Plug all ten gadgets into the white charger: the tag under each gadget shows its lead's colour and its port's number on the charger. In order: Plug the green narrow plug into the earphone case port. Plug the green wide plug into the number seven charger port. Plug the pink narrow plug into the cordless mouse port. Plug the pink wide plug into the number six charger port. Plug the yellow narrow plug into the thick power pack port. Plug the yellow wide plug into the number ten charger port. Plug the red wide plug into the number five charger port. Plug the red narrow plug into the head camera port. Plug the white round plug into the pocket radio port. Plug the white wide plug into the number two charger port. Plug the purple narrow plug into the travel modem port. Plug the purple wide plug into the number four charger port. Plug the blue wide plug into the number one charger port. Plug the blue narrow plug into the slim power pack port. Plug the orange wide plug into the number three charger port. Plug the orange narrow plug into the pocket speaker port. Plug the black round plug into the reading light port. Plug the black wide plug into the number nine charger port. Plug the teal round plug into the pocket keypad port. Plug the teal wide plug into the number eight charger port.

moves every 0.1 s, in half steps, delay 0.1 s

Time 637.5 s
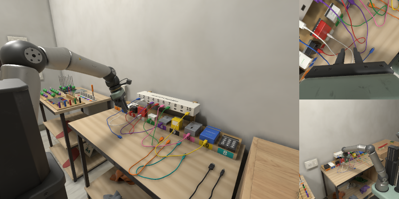C518 R467577430537593497490501400027e408501352

R489522457498538500500
R487524454500538500500
R485524452500538500500
R486526450500536500500
R484528448500536500500
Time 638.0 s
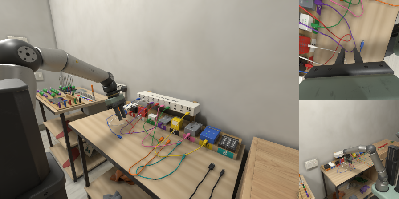C518 R464584417534593484455501411027e406500350

R485532444500536502500
R487540444500532502500
R493542456500524500500
R499536475
R502524490
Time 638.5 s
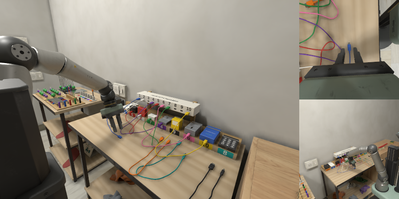C518 R461594405529593476435501424027e406499348

hold
R500502500
hold
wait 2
R504514503498502500500
R505528505
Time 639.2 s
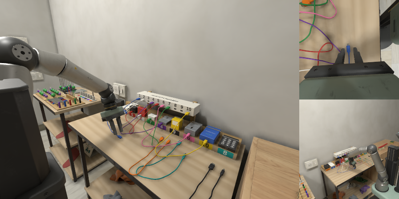C518 R461596404528593476435500424027e405500350

R503530505
R500524500e506504511
R500514500e507502506
hold
hold
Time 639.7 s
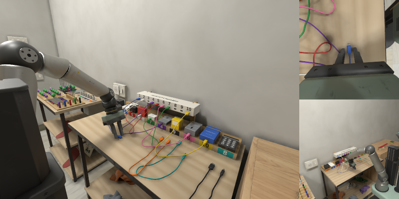C518 R462602405528593475434500425026e406501353

R500502500500500500473
hold
R500502498
hold
R500500500
R498484502
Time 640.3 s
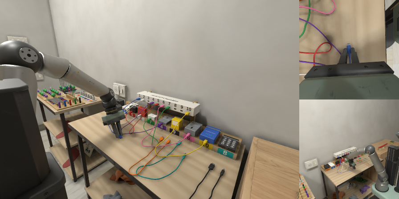C518 R462602405528593475434500425012e406502353

R491466506500496500500
R469456512500486500500
R447458520500474500500
R436470523500468500500
R433480527500466502500
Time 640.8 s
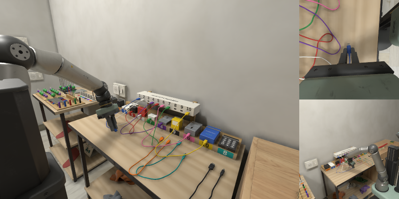C518 R452592409532593481448500415012e405498344

R438486534500464502500
R445486540500464500500
R452488543500466500500
R460488547500466500500
R465490550500464500500
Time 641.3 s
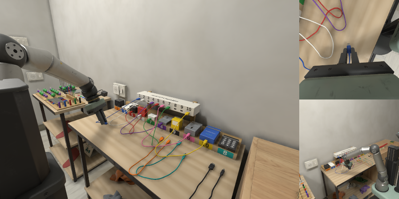C518 R437588420537593492480500402012e402498343

R471490551500464500500
R482492556500464500500
R492496558500464500500
R500500559502464500500
R509500557502464500500
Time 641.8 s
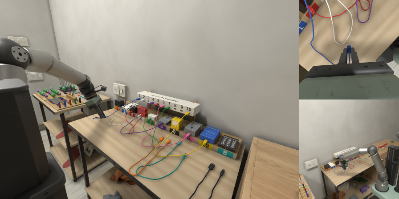C518 R433586436537593505515499401012e400501349

R514502558500464502500
R519502557500464500500
R520504559500464500500
R520504561502464500500
R522506564502466500500
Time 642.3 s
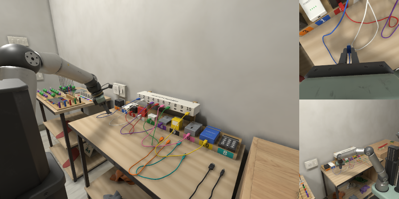C518 R438587452533593517548499412012e402504358

R523506566500466500500
R526510573500464500500
R527514575502464500500
R529520569502472500500
R531522557500480500500
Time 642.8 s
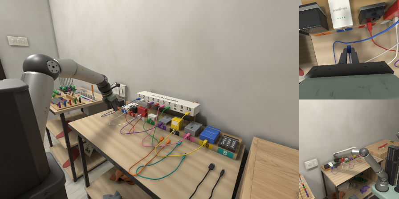C518 R445591472526593527573500431012e409512372

R526516540500490500500
R519508526
R510502512
hold
hold
